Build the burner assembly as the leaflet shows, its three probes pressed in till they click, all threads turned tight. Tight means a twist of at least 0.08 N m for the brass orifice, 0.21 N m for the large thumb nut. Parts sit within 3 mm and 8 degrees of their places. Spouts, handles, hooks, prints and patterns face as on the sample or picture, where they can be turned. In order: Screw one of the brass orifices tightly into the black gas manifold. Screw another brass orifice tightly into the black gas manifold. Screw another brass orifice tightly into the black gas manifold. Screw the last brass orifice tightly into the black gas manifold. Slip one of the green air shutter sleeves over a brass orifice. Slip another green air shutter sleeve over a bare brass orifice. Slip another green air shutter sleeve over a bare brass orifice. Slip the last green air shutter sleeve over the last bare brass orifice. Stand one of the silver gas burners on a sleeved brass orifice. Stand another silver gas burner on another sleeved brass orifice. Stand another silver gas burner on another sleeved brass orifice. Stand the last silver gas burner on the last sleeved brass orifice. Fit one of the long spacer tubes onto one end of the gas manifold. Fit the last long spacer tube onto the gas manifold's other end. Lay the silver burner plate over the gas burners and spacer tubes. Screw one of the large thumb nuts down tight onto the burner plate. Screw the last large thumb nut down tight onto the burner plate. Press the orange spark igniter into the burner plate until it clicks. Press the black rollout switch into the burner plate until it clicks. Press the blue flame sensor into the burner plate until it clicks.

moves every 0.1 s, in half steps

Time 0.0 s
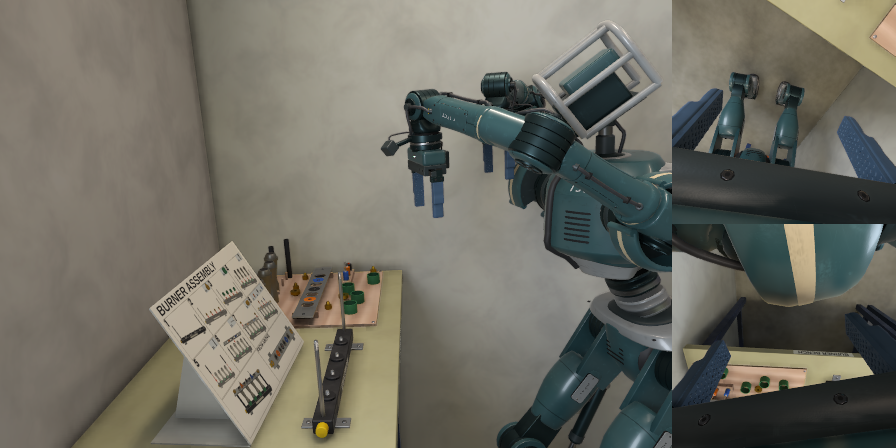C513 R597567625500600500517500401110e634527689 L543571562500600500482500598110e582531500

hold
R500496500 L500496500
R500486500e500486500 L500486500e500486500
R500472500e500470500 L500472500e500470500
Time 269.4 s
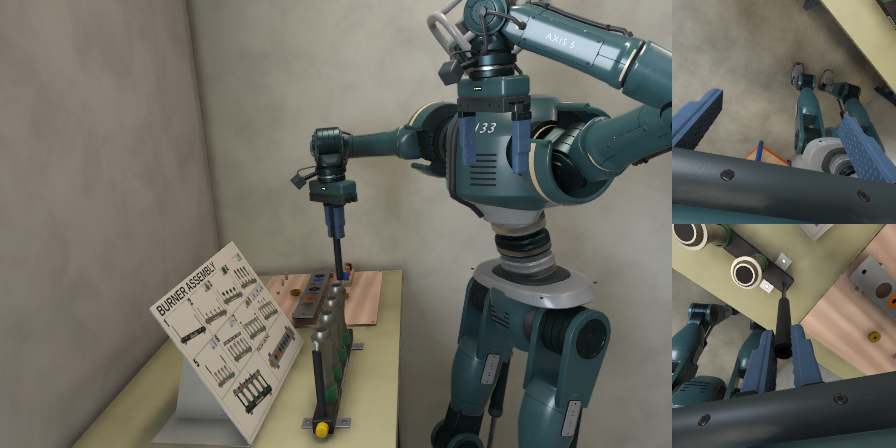C513 R494587588501600499432501573015e493545662 L556536474500600500460500592110e614515443

R498494502
hold
R500506500
R500516500
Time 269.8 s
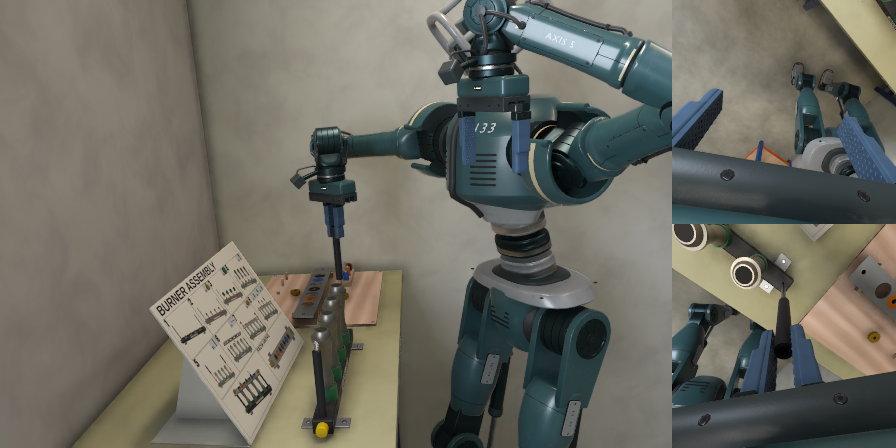C513 R494587588501600499432501573015e493545662 L556536474500600500460500592110e614515443

R500514500
hold
hold
R500504500
R500496500
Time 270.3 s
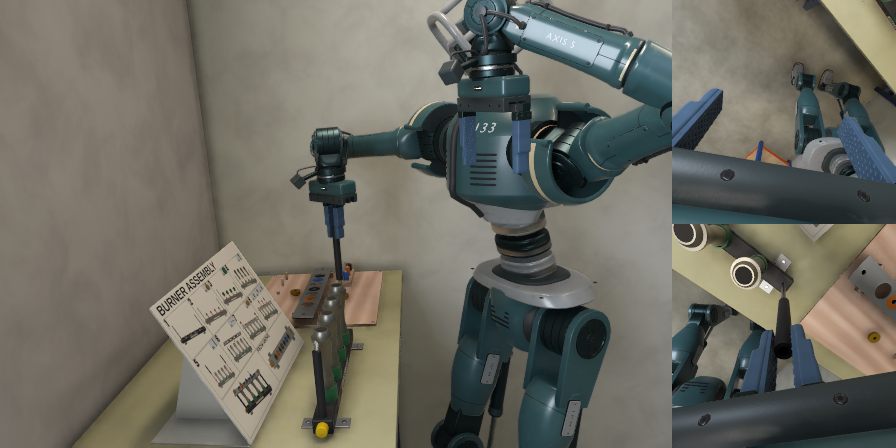C513 R494587588500600499432501573015e493545662 L556536474500600500460500592110e614515443

R502494500
hold
R502506500
R502516500
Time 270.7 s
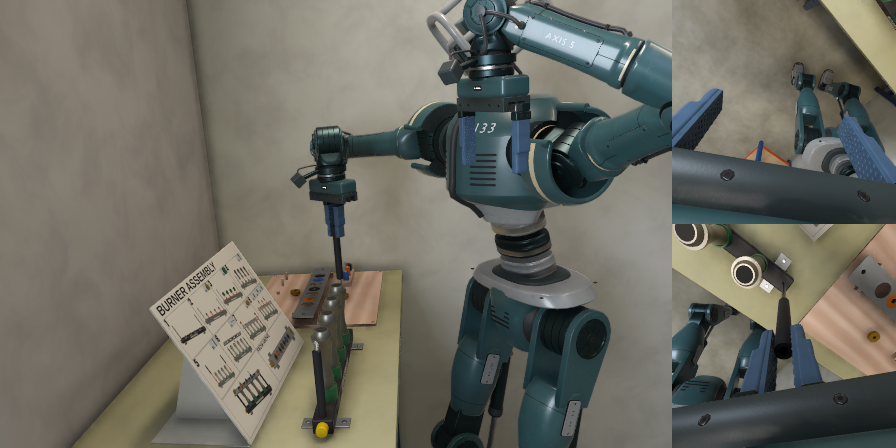C513 R494587588500600499431501573015e493545662 L556536474500600500460500592110e614515443

R502514500
hold
hold
R500504500
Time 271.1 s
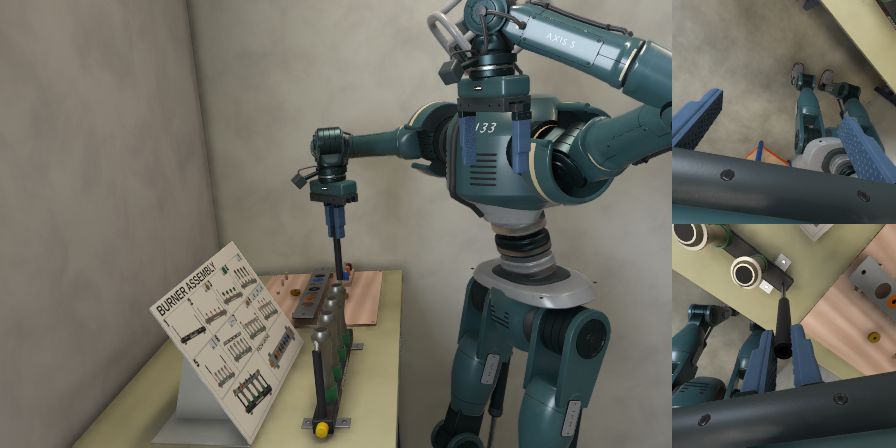C513 R494587588500600499432501573015e493545662 L556536474500600500460500592110e614515443

R500496500
R500494500
R500496498
R500506498
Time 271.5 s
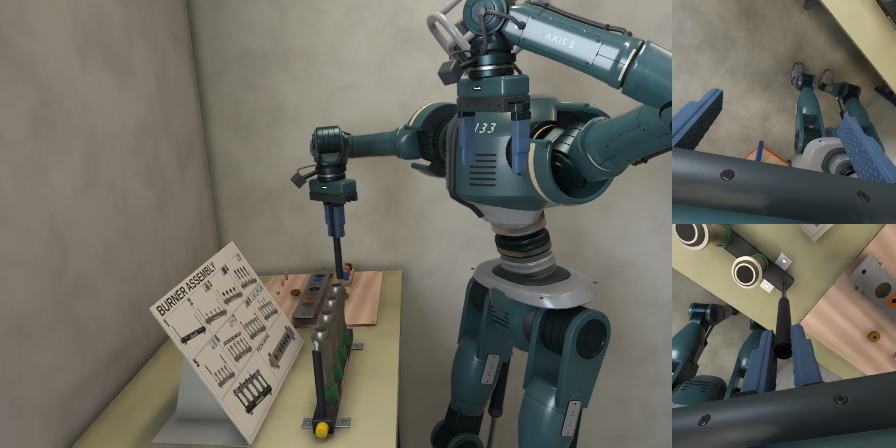C513 R494587588501600499431501573015e493545662 L556536474500600500460500592110e614515443

R500516500
R500514500498500500500
hold
R500512500
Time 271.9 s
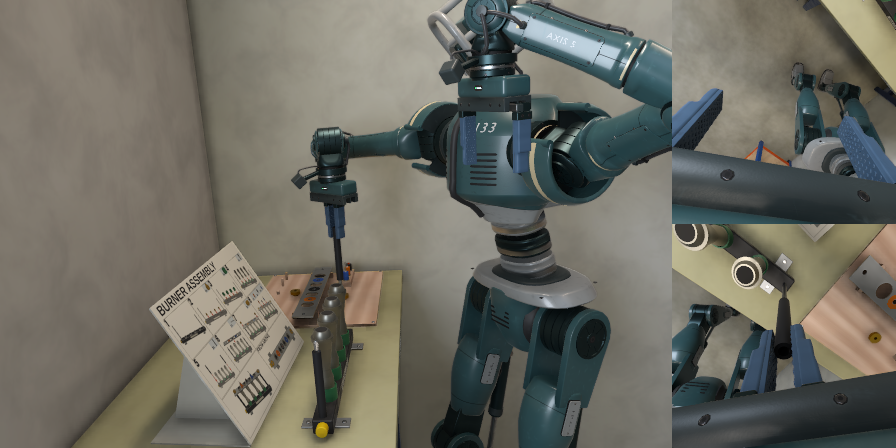C513 R494587588500600499432501573015e493545662 L556536474500600500460500592110e614515443

hold
hold
R500504500
R500496500
R500494502
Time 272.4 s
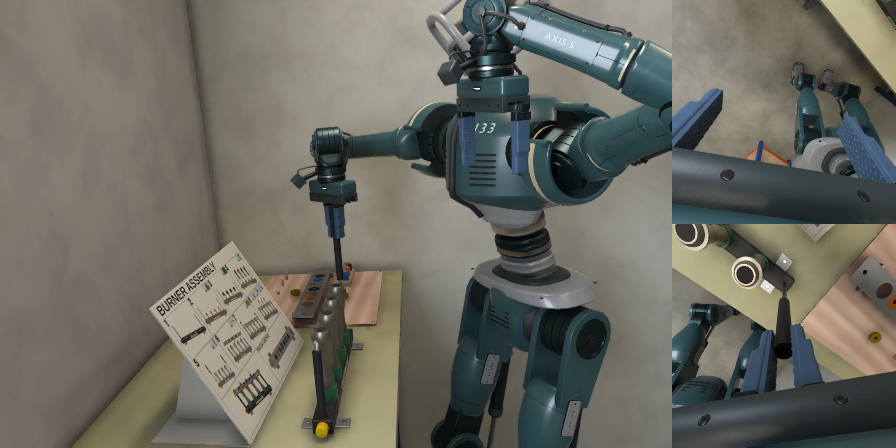C513 R494587588501600498431502573015e493545662 L555536474500600500460500592110e614515443

hold
R502506502
R502516500e502498502
R500514500
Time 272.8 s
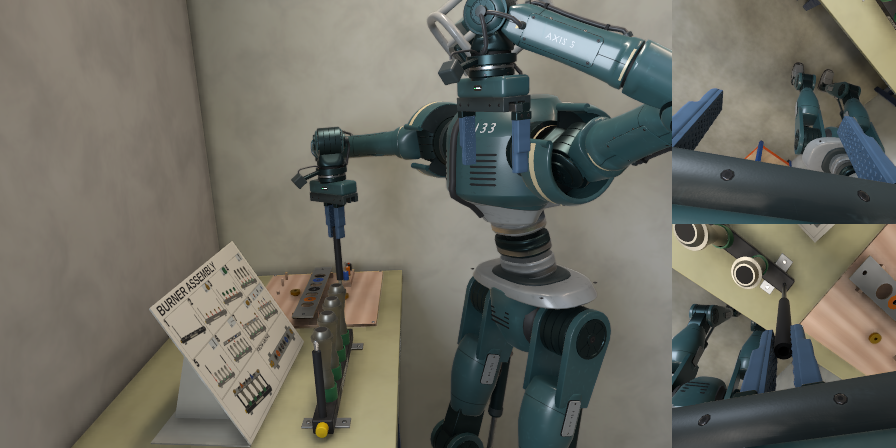C513 R494587588500600498432501573015e493545663 L556536474500600500460500592110e614515443

hold
hold
R500504502
R500496502
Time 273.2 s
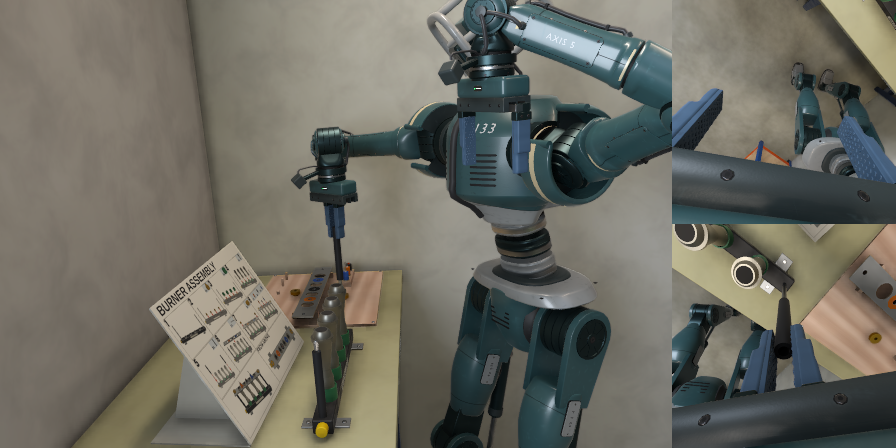C513 R494587588500600498431502573015e493544663 L556536474500600500460500592110e614515443

R500494500
R498496498502500498500
R498506498
R498516500
